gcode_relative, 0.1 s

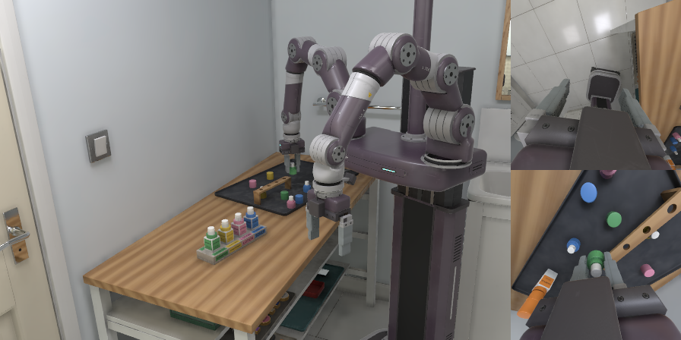R 19 -528 109, -1 -1 -100, 92 -39 0, 31. L 482 172 212, 0 0 -100, 0 -100 0, 94. Base. Camera 1182 909 742, -53 -78 -32, -82 58 -5

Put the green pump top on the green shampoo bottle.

T1 G91 G1 X24.4 Y11.6 Z4.6 A0.0 B0.0 C3.9 S21.1
